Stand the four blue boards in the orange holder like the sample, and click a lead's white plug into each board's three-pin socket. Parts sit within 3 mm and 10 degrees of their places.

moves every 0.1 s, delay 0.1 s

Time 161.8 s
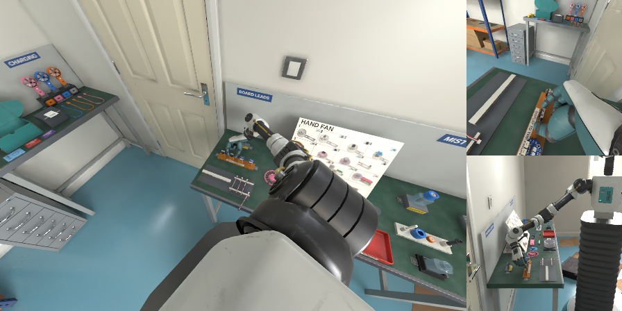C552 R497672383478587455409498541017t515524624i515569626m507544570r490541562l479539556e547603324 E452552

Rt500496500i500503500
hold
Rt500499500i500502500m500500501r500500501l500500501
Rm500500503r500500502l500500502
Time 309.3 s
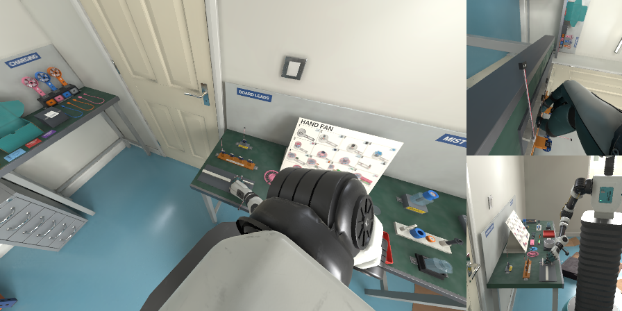C552 R507680344518553583404491526002t515534624i516559626m506543574r490540566l479539560e577613261 E452552

Rt500505500i501493499
Rt501505500i501495499
Rt501502499r500500499
Rm500500499r500500498l500500499
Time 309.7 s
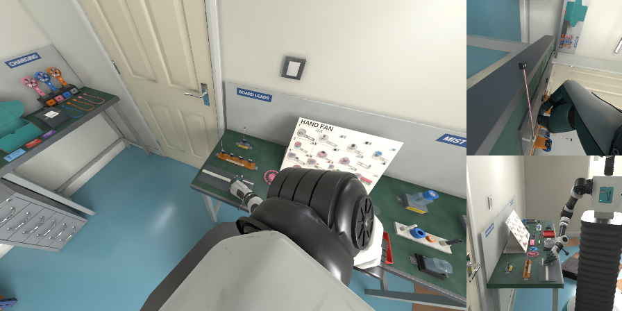C552 R507680344518553583404491526000t515539625i517554626m506543574r490540566l479539560e577613261 E452552

Rm500500498l500500498
Rt500502499i500498499r500500498
Rm500500498
hold
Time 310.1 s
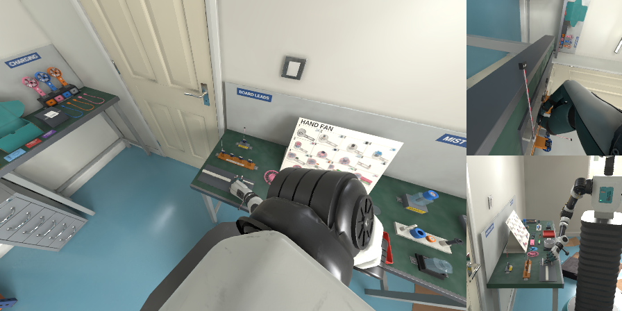C552 R507680344518553583404491526000t515538624i516553626m506543572r490540564l479539558e577613261 E452552

hold
hold
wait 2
R499498500t500504499i500496499m500500499r500501499l500500499
R499496500i501496499m500500498r500501498
